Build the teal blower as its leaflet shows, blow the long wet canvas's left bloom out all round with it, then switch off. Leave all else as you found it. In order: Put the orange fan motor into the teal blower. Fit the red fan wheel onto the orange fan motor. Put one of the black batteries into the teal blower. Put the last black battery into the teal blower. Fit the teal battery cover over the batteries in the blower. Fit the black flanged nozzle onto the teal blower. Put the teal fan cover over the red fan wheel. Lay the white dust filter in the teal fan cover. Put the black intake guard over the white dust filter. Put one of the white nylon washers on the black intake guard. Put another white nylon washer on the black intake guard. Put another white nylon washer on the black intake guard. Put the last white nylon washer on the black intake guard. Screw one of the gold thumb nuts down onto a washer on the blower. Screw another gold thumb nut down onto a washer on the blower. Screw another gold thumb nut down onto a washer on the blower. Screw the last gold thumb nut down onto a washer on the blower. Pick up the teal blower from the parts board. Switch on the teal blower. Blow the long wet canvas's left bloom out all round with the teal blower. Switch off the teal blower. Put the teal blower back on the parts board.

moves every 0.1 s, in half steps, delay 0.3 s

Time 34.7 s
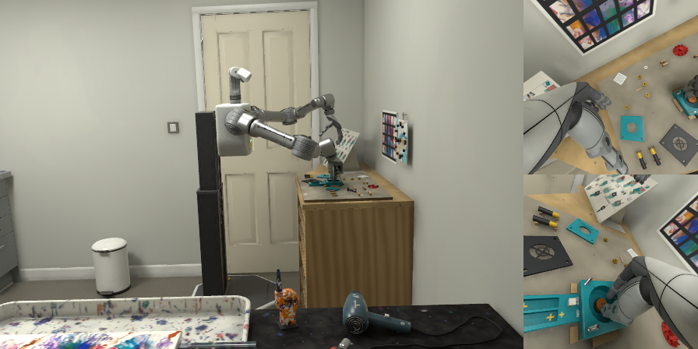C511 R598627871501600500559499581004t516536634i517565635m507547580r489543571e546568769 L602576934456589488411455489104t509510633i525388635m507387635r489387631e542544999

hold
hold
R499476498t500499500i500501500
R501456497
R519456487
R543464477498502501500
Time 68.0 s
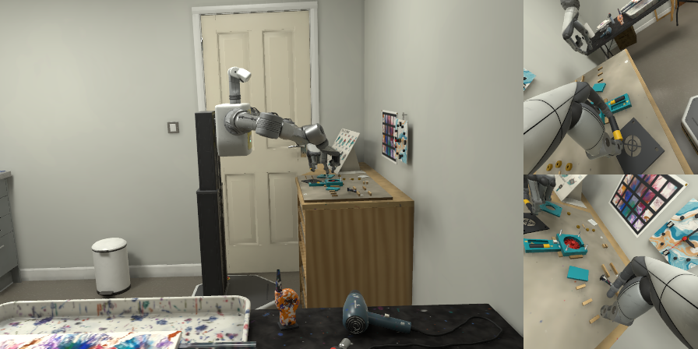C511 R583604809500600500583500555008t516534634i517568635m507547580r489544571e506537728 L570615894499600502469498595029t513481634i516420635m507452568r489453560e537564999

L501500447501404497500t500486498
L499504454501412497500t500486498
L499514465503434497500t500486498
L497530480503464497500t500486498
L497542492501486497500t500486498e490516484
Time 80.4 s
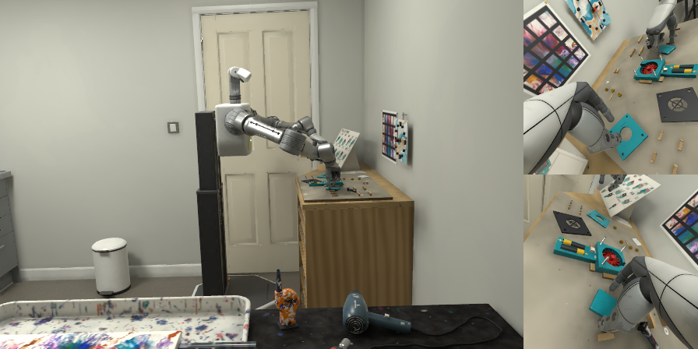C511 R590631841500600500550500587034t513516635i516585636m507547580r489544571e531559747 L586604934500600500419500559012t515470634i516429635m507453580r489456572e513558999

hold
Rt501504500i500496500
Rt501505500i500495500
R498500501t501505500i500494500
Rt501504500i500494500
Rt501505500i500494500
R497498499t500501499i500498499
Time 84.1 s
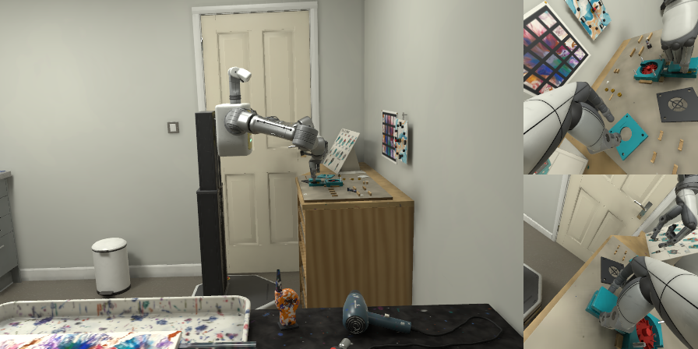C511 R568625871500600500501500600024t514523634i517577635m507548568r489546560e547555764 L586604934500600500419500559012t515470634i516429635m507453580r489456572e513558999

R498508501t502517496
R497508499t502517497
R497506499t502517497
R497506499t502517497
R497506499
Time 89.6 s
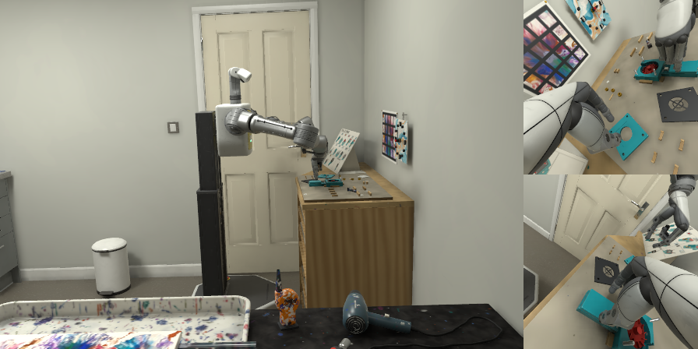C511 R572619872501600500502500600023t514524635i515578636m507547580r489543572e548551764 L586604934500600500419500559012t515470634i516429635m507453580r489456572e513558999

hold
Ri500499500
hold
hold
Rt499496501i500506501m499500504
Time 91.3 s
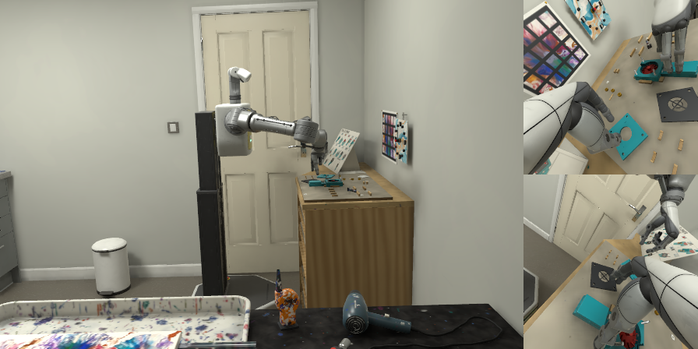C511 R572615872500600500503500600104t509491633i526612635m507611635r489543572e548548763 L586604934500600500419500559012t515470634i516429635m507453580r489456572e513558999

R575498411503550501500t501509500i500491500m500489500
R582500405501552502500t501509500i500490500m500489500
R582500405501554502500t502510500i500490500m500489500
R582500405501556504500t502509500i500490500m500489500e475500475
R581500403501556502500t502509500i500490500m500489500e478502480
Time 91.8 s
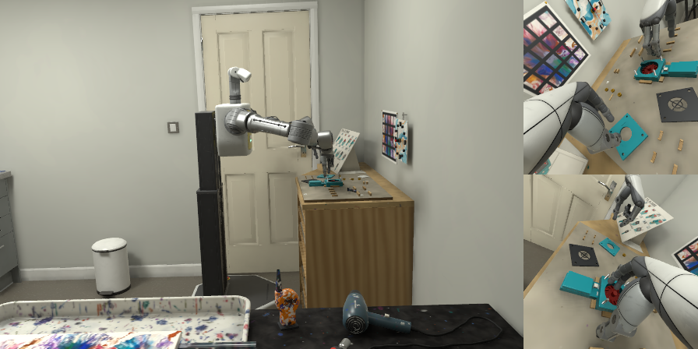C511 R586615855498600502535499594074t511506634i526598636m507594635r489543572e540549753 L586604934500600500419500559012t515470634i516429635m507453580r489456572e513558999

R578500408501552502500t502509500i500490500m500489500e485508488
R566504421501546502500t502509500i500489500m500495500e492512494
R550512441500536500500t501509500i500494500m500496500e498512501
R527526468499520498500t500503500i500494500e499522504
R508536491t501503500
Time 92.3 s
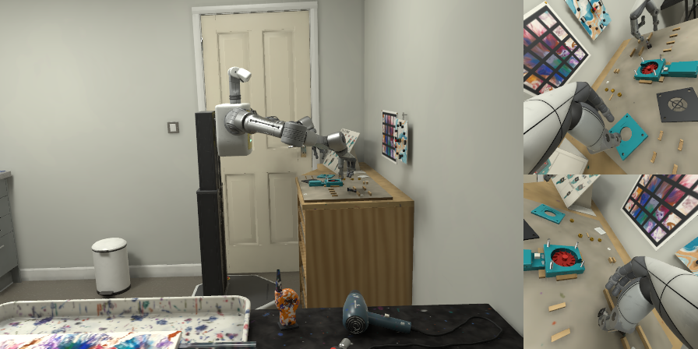C511 R609615829496600505577500564043t513519634i526582636m507577636r489543572e533549746 L586604934500600500419500559012t515470634i516429635m507453580r489456572e512558999

R500526500t500502499i500496499m500498499r500500499
Rt501508498i499495498m500496498r500500498
Rt500501500i500501500m500501500r500501500
Ri500502501m500502501r500500501
hold
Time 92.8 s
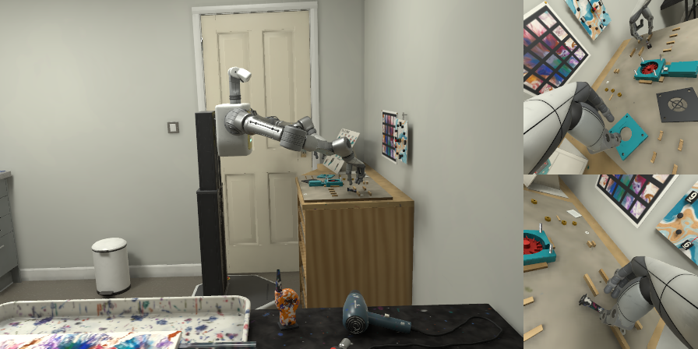C511 R616622821496600506587500550029t515527634i526572636m507572635r489543571e532554746 L586604934500600500419500559012t515470634i516429635m507453580r489456572e512558999

hold
R497514499500498500500t500502501i500496500m500496500
R497528499502494499500t500503499i500497499m500498499
R498530501t501509498i499494498m500495498r500500498
R498526501500496500500t500501500i500499500m500499500r500500499
R497522499t500505500i500497500m500497500
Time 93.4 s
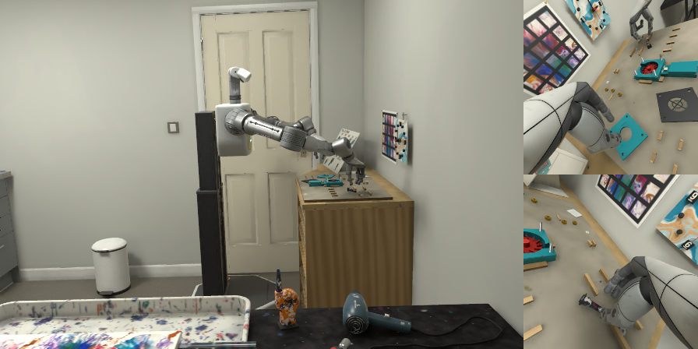C511 R616623821497600506586500551027t515529634i526572636m507572636r489543572e532555746 L586604934500600500419500559012t515470634i516429635m507453580r489456572e513558999

R497518499t500509498i500495499m500496499r500500497
R496514501t500499500i500501500m500501500r500500501
R496512501m500502501
Rt499493502
R497502499
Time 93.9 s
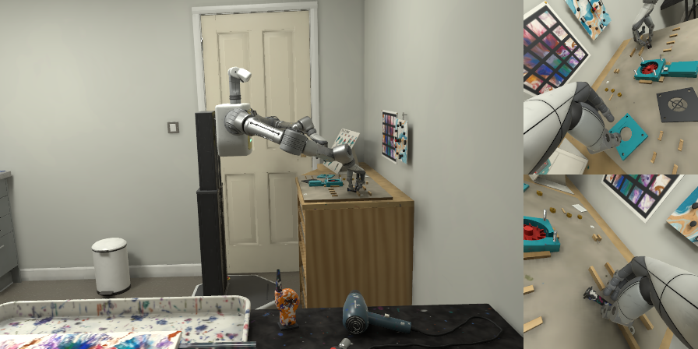C511 R616630821496600506584500554014t516537633i525566635m507567634r489543570e532558748 L586604934500600500419500559012t515470634i516429635m507453580r489456572e513558999

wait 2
Rt500503500i501500501m500499501
Rt501506500i500497501m500496501
Ri500496500
R497502499501500502500t501505500i500494500m500495500
Rt501505500i500494500m500494500
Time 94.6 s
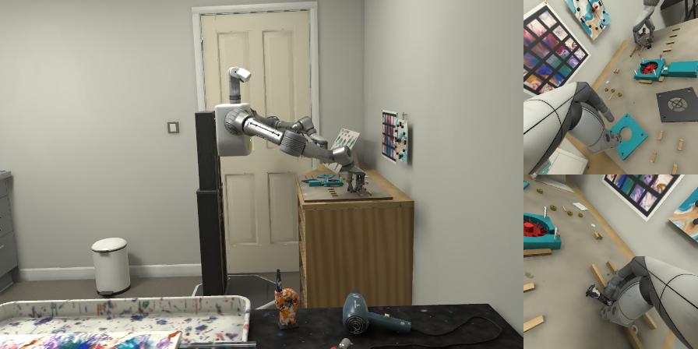C511 R616632821497600506584500554019t516533635i525568635m507568635r489543571e532560748 L586604934500600500419500559012t515470634i516429635m507453580r489456572e513558999

Rt500503500i500496500
Rt501506498i499496498m500498499
Rt502520493i498490496m500492496r500500498
Rt504532485i497485493m499487492r500500497
Rt504534483i497482493m499484492r500500497
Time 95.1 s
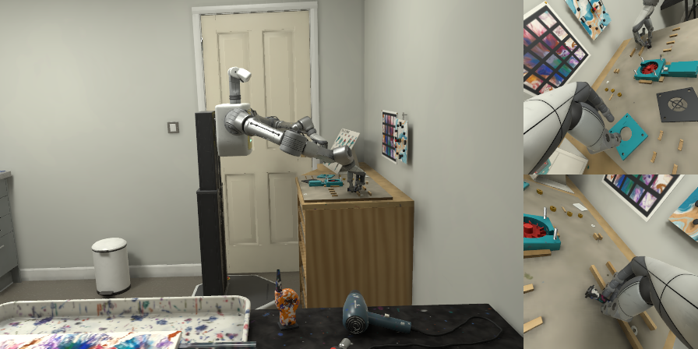C511 R617632821496600506584500554008t516538635i526563636m507563636r489543571e532559748 L586604934500600500419500559012t515470634i516429635m507453580r489456572e513558999

Rt504534483i496481492r500500497
Rt504533484m499484492r500500497
Rt504533484r500500497
Rt504533484r500500497
Rt504533484r500501497
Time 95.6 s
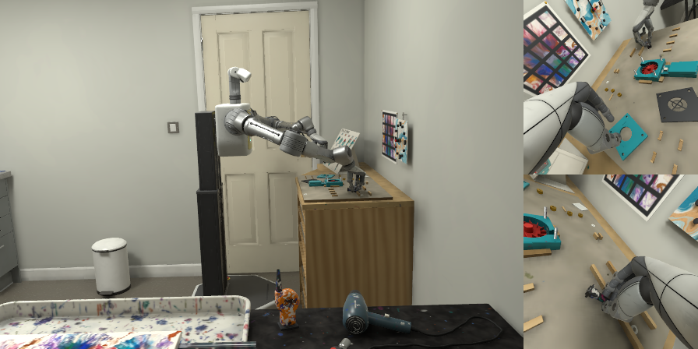C511 R616632821496600506584500554005t517541634i526562636m508562635r489543568e532559748 L586604934500600500419500559012t515470634i516429635m507453580r489456572e513558999

R497498499t504533484r500501497
R497480499t504533484r500501497
R498458501t504533484i498481492r500501498
R497438503t504533484
R496432508500498500500t503533484r500502499
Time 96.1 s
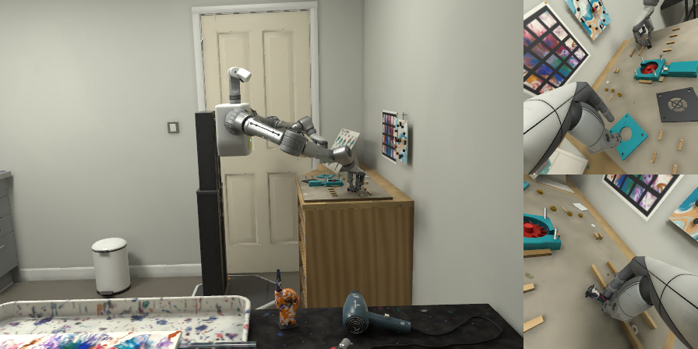C511 R616632821496600506584500554005t517541634i524562636m508562635r489544563e532559748 L586604934500600500419500559012t515470634i516429635m507453580r489456572e513558999

R499440522499488498500t504533484i496482493
R500456542499472498500t504533484
R500474574499452498500t504533484
R501488601497436497500t504533484i496482492
R501494614496428495500t504533484
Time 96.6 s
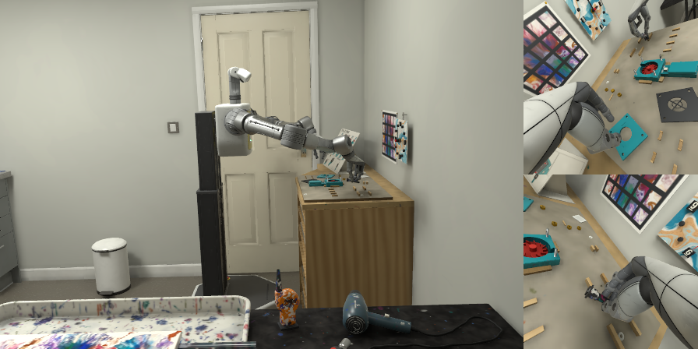C511 R616618823497600506582499557005t517541634i527562636m508562635r489546561e533551747 L586604934500600500419500559012t515470634i516429635m507453580r489456572e512558999

R501496616498428494500t504533484
R499498610499430496500t504533484
R498500600499436496500t504533484i495483493e557512605
R497512571499454496500t504533484
R496530539499474498500t504533484
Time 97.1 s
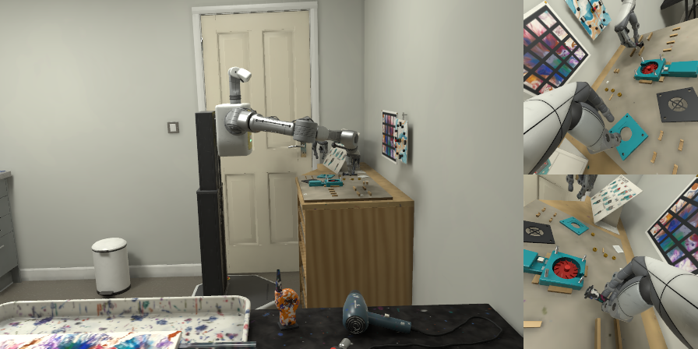C511 R617614849498600502538499593005t517541634i527561636m508562635r489547560e549548764 L586604934500600500419500559012t515470634i516429635m507453580r489456572e513558999

R496540514499490498500t504533484i497482492
R498540501t504533484
R497524497t504533484
Rt504533484
R497498499500500500500t504533484
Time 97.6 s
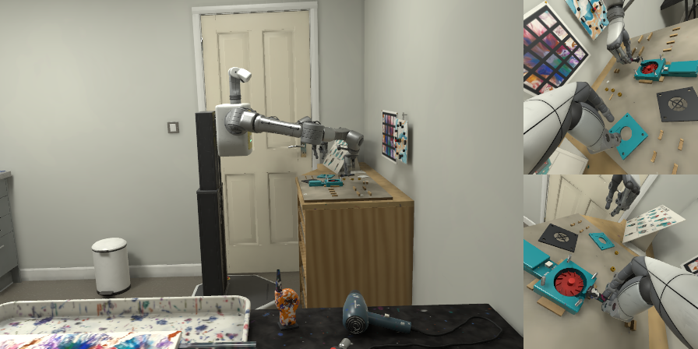C511 R617620866499600500502500600005t517541634i525562636m508562635r489547560e557553782 L586604934500600500419500559012t515470634i516429635m507453580r489456572e513558999

Rt504533484m497484491
Rt504533484
R499498496t504533484
Rt504533484m501485493
R497498497505500502500t504533484m501486493
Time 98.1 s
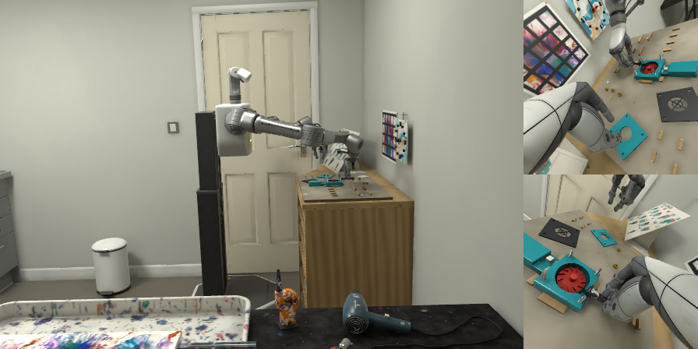C511 R617624867499600500502500600005t517541634i526562636m507562635r489547560e557555783 L586604934500600500419500559012t515470634i516429635m507453580r489456572e512558999

R496500495510500505500t504533484
R497502492513502508500t504533484m499485492
R497502491515502512500t504533484
R497502492511502509500t504533484
R497504497t504533484
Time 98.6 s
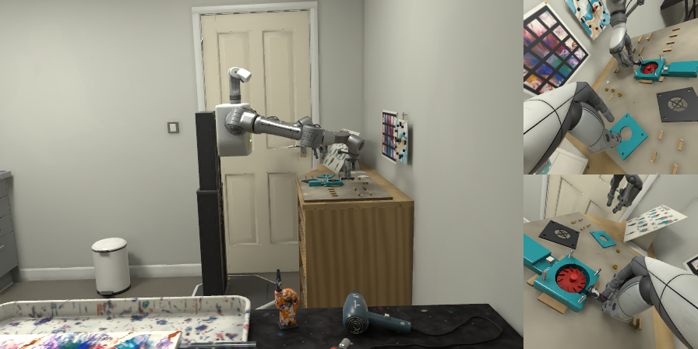C511 R617624866498600503502497600005t517541634i526562636m505562635r489547560e556557783 L586604934500600500419500559012t515470634i516429635m507453580r489456572e512558999

R497502499t504533484
R497502499t503533484
R497504499t503533484
R499502498t503533484
Rt503533484
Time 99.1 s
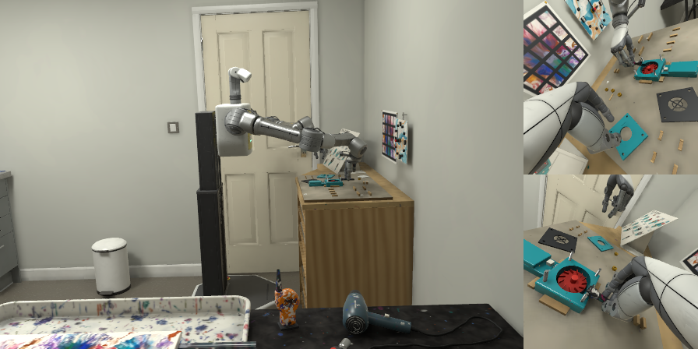C511 R617625865492599511504489599005t517541634i526562636m507562635r489547560e555560782 L586604934500600500419500559012t515470634i516429635m507453580r489456572e512558999

R499498498t503533484
R499498498500500500500t503533484
R501500497t503533484
R499500498t503533484
Rt503533484
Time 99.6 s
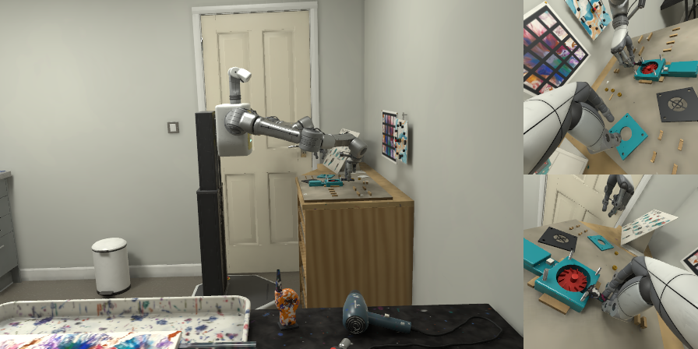C511 R617626865492599511504490599005t517541634i526562636m507562635r489547560e556560783 L586604934500600500419500559012t515470634i516429635m507453580r489456572e512558999

R497500497t503533484
R496500495t503533484
R495500498497500499500t503533484
R496500499494500500500t503532484
R496500501489500499500t503533484
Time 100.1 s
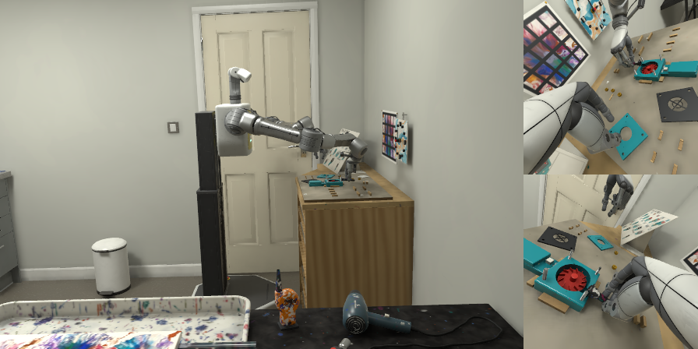C511 R618626865491599511504490599005t517541634i526562636m507562635r489547560e556561783 L586604934500600500419500559012t515470634i516429635m507453580r489456572e513558999

R496500501489500499500t503533484e510484516
R496500501489500499500t503532484
R496500501489500499500t503532484
Rt503532484
R500500500497500499500t503533484
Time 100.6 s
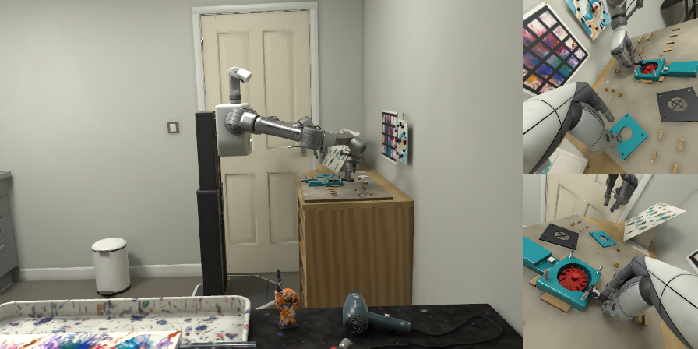C511 R617626865491600503504497600005t517541634i526562636m507562635r489547560e557558785 L586604934500600500419500559012t515470634i516429635m507453580r489456572e512558999

Rt503533484
R499498498t502532484
R499498498501500496500t502532484
R495496498502500489500t502532484
R490496497502500482500t502532485
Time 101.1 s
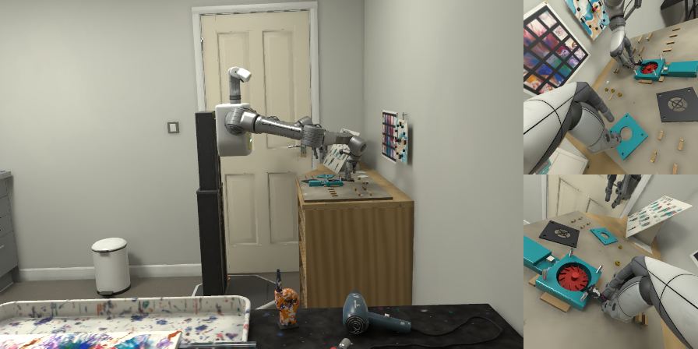C511 R617626866491600499504502600005t517541634i526562636m507562635r489547560e558556787 L586604934500600500419500559012t515470634i516429635m507453580r489456572e513558999

R489498498502500482500t502532485
R490500497502500489500t502532485
Rt502532485
Rt502532485
Rt502532485
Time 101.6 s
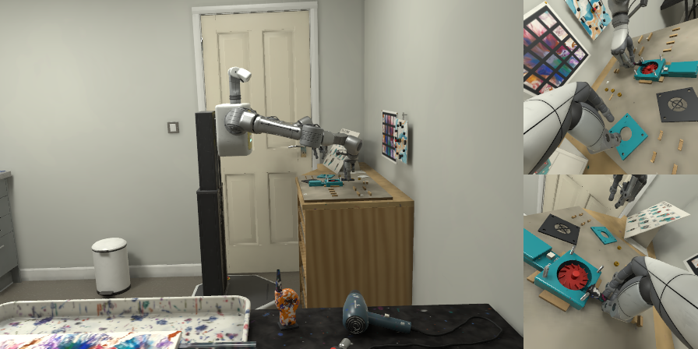C511 R617626866502600500504500600005t517541634i526562636m507562635r489547560e556556781 L586604934500600500419500559012t515470634i516429635m507453580r489456572e512558999

Rt502532485
R496492499t502532484m499487493
R495482498t502533485
R495480498t502533485m499488494
R497486499t502532484i496481492
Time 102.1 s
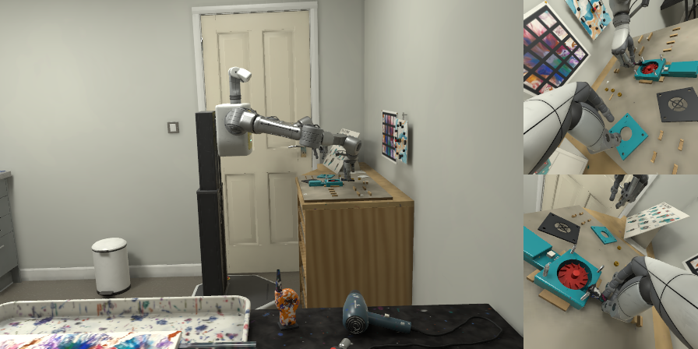C511 R617626866503600501504499600004t517541634i526562636m506560634r489547560e556556780 L586604934500600500419500559012t515470634i516429635m507453580r489456572e512558999

Rt502533484
Rt502532484
Rt501532484i497480491
R497500497504502499500t501532485
R496504495508506499500t501532485
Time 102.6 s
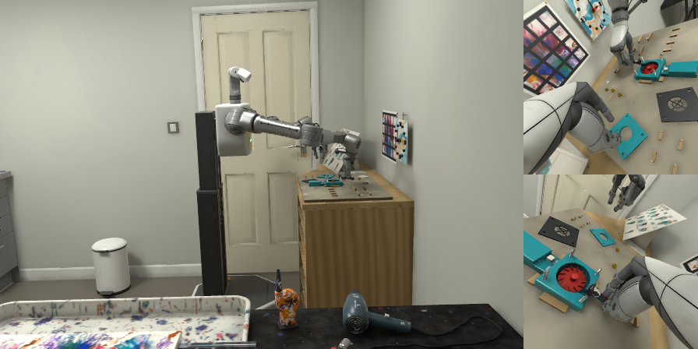C511 R617623866503600501504499600004t517541634i524563636m505560634r489547560e556554780 L586604934500600500419500559012t515470634i516429635m507453580r489456572e512558999

R495506491513508500500t501532485
R497506491515508499500t501532485m501489495
R497506492511506501500t501532485e493512492
R499504496506502500500t500532485
R497504499t500532484
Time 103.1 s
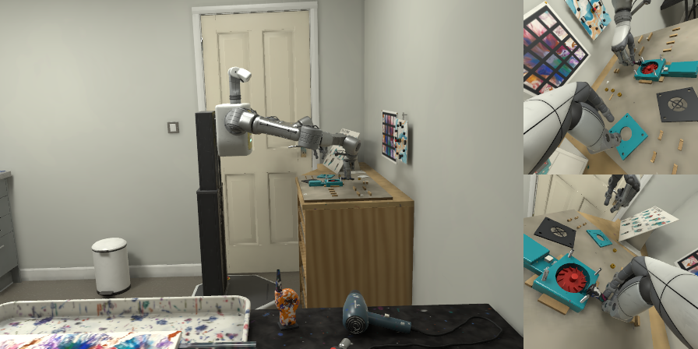C511 R616624865504600507508492599004t517541634i524562636m505560634r489547560e554557777 L586604934500600500419500559012t515470634i516429635m507453580r489456572e512558999

R497504499t500532484
R497502499t500532484
R499502498t500532484m498488494
Rt500532485
R499498498t500532485
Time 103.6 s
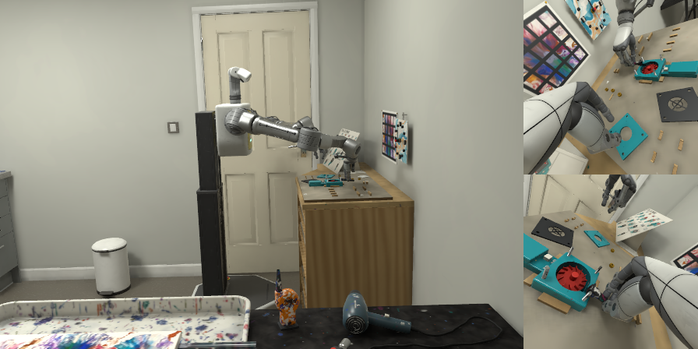C511 R617626865504599511510488599004t517541634i525562636m507560634r489547560e553559775 L586604934500600500419500559012t515470634i516429635m507453580r489456572e512558999

R499498498t500532484
Rt500532485m500489495
R499500498t500532485
Rt500532485
R497500497t499532485
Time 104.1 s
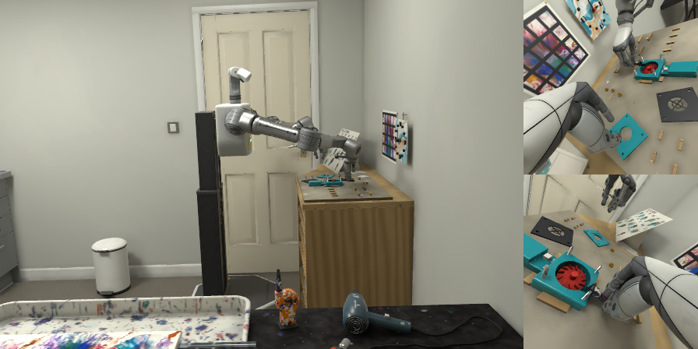C511 R617626865504599511510488599004t517541634i525562636m506560634r489547560e553559776 L586604934500600500419500559012t515470634i516429635m507453580r489456572e512558999

R496500495t499532484
R496500495497500499500t499532484
R496500499491500499500t499532485
R496498501489500499500t499531485
R496498501489500499500t499531485
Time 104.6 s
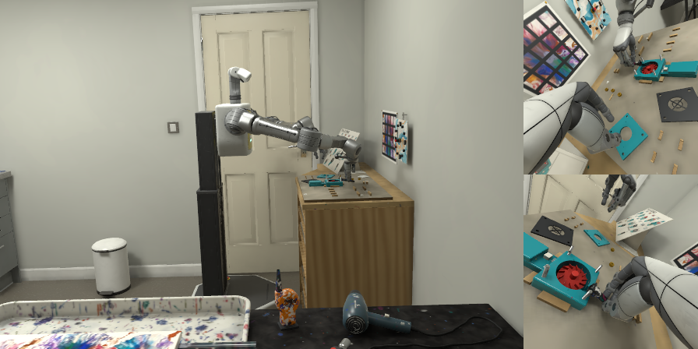C511 R617626864504599510510489599004t517541634i525563636m506560634r489547560e553559775 L586604934500600500419500559012t515470634i516429635m507453580r489456572e512558999

R496500501489500499500t497524489i498483493m500492496r500500499
R496500501489500499500t496522491i498485494m500494497
R498498501492500501500t496522491i498485494
R498498501t497525489i497484493m499492496
Rt497524490m499492497
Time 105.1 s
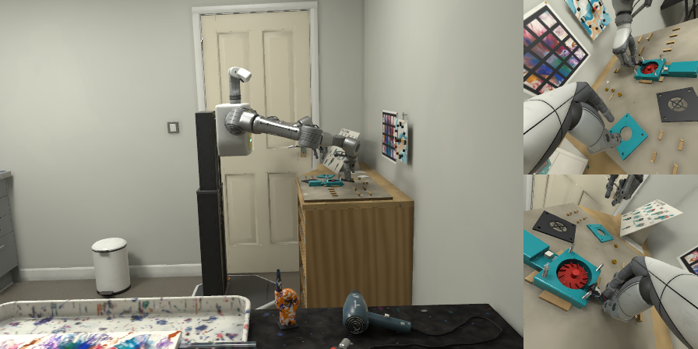C511 R617626865504600501510498599004t517541634i525562636m507560634r489547560e554556778 L586604934500600500419500559012t515470634i516429635m507453580r489456572e512558999

R499498498t496522491i497486494m499493497
R499498498502500495500t496522491
R493496498504500488500t496522491r500500501
R490496497503500484500t496522491
R490498497501500483500t496522491
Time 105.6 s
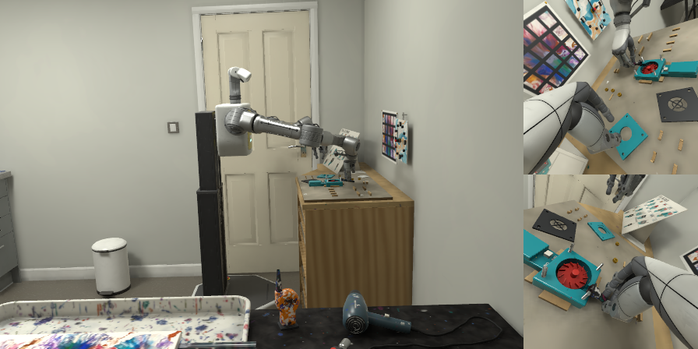C511 R617626865504600499510501599004t517541634i526562636m506560635r489547559e555555779 L586604934500600500419500559012t515470634i516429635m507453580r489456572e512558999

R491498499502500487500t496522491i498485494
Rt496525489i497484493m500492496
Rt497528487i497482493m500490495
Rt496522491i497486495m500493497
Rt495522491
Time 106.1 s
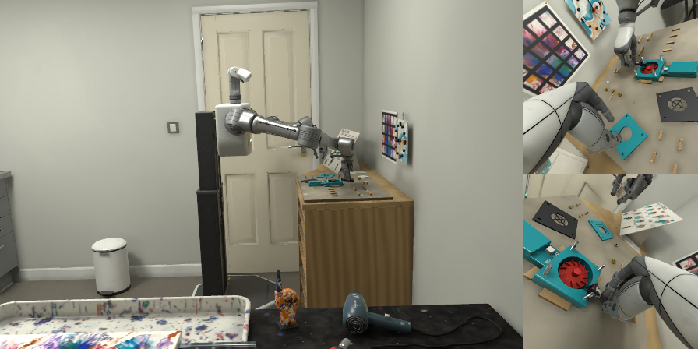C511 R616626865516599501510498599004t517541634i526562635m506560635r489547560e553556774 L586604934500600500419500559012t515470634i516429635m507453580r489456572e512558999

R497494499t495521492i496487495
R497482499t495521491e505484502
R497478499t496521491
Rt496522491
R497496499t496521491
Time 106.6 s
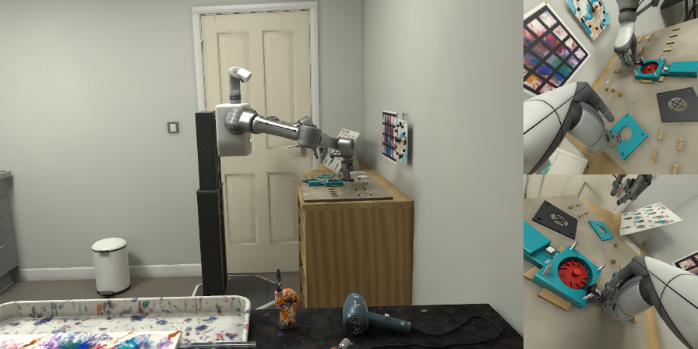C511 R616625865516599501510497599004t517541634i528562636m506561635r489547560e553554774 L586604934500600500419500559012t515470634i516429635m507453580r489456572e512558999

Rt496521491i496486494
Rt496521491
R497500497502504499500t496521491
R497500497502510495500t496522491
R497502497504512492500t496522491
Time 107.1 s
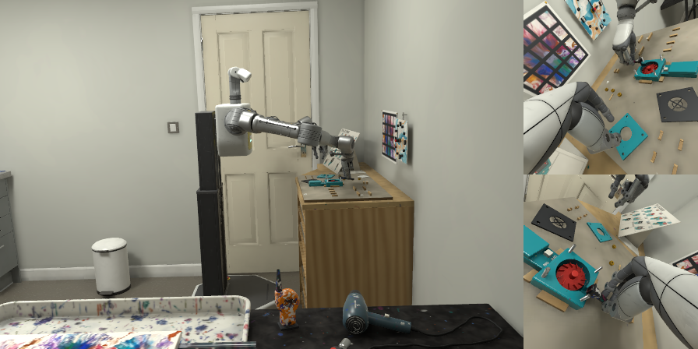C511 R616623865516599501510498599004t517541634i528561636m506561635r489547560e553553774 L586604934500600500419500559012t515470634i516429635m507453580r489456572e512558999

R496502495506512492500t496522491
R496502495508514491500t496522491
R497502497508514493500t496522491
R496500499506510494500t496523490i495486494m500492496
R497500499t496522491m500493496
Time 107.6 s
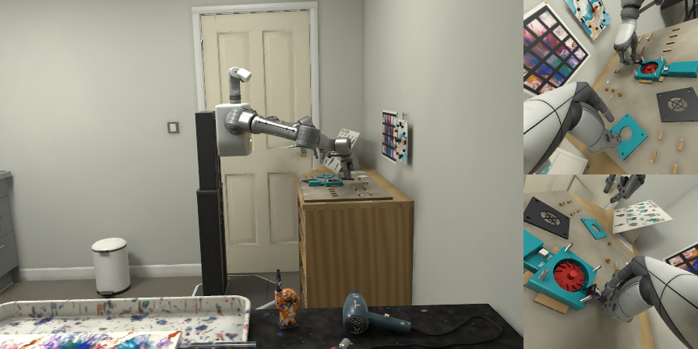C511 R616624864521598502519493598004t517541634i527561635m506560635r489547560e551556771 L586604934500600500419500559012t515470634i516429635m507453580r489456572e512558999

Rt496522491i496486494
Rt496522492i497485494
Rt496522491m499493497
R497498497504500501500t496522491
R496498495512498504500t496522491
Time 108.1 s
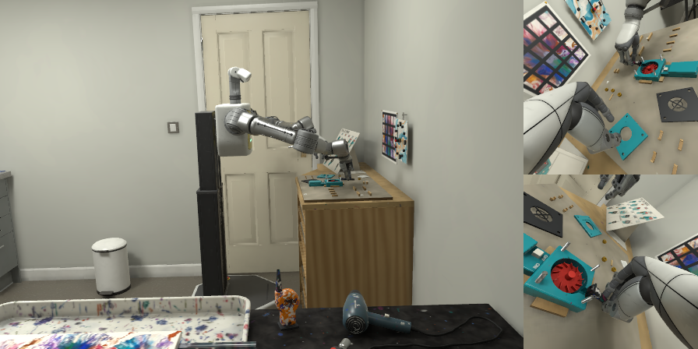C511 R616624864525597504525489596004t517541634i526562636m507560635r489547560e548561768 L586604934500600500419500559012t515470634i516429635m507453580r489456572e512558999

R496500495515498506500t496522491
R498500494516498505500t496522491
R498502494515498506500t496522491e499494496
R497502497t496522491
R496502499t495522491
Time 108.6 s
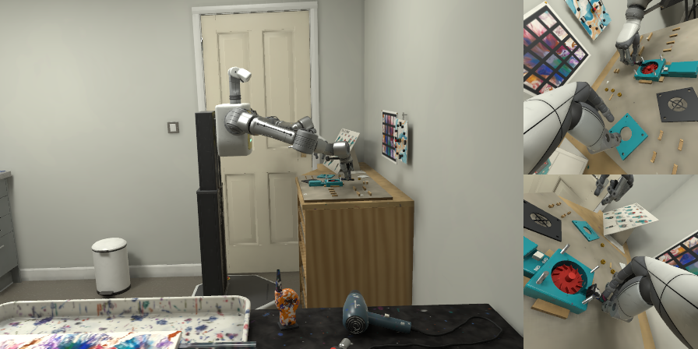C511 R616625864522597513524482595004t517541634i526562636m506560635r489547560e547561767 L586604934500600500419500559012t515470634i516429635m507453580r489456572e512558999

R496504499t495522491
R497504499t495522491m500494497
Rt495522491
R500500500t495522491
Rt495522491
